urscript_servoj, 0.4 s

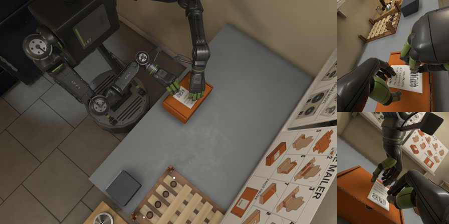R joints 52 2 -89 99 -19 -91 85, 480 118 923, 56 5 -82, 82 9 57, 0, tips 16 39 125, 21 53 126, 4 55 126, -13 54 122, -28 56 109. L joints 72 45 -82 89 84 -50 -10, 544 160 908, -3 1 -100, -63 78 3, 43, tips 15 -19 124, 21 -75 125, 4 -78 126, -13 -76 122, -27 -78 109. Torso joints 449. Base. Camera 744 -290 1982, -19 26 -95, 75 66 3
servoj([0.9151, 0.0354, -1.5538, 1.7257, -0.3295, -1.5844, 1.4776]) # right
rq_move(255) # right
set_thumb([0.016, 0.039, 0.125]) # right
set_index([0.021, 0.053, 0.126]) # right
set_middle([0.004, 0.055, 0.126]) # right
set_ring([-0.013, 0.054, 0.122]) # right
set_little([-0.028, 0.056, 0.109]) # right
servoj([1.2607, 0.7923, -1.4311, 1.5513, 1.4703, -0.8758, -0.1769]) # left
rq_move(141) # left
set_thumb([0.015, -0.019, 0.124]) # left
set_index([0.021, -0.075, 0.125]) # left
set_middle([0.004, -0.078, 0.126]) # left
set_ring([-0.013, -0.076, 0.122]) # left
set_little([-0.027, -0.078, 0.109]) # left
set_torso([0.449])
set_base([0.000, 0.000, 0.0000])

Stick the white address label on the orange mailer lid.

servoj([0.9254, 0.3383, -1.7206, 1.8172, -0.7123, -1.2603, 1.7418]) # right
set_thumb([0.015, 0.048, 0.122]) # right
set_index([0.021, 0.047, 0.124]) # right
set_middle([0.004, 0.051, 0.125]) # right
set_ring([-0.013, 0.051, 0.122]) # right
set_little([-0.028, 0.053, 0.109]) # right
servoj([0.9484, 1.0579, -1.2861, 2.0386, 0.6420, -0.6981, 0.7078]) # left
rq_move(145) # left
set_thumb([0.014, -0.018, 0.124]) # left
set_index([0.021, -0.074, 0.126]) # left
set_middle([0.004, -0.076, 0.125]) # left
set_base([0.000, 0.000, 0.0002])
